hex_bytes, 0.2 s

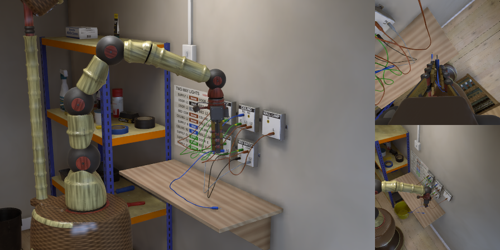R 119 571 1933, 4 100 0, 0 0 -100, 10. Base. Camera 854, 0 24 97, 100 0 0

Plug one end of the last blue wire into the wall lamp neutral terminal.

99C8185CB807813602FF5800800800
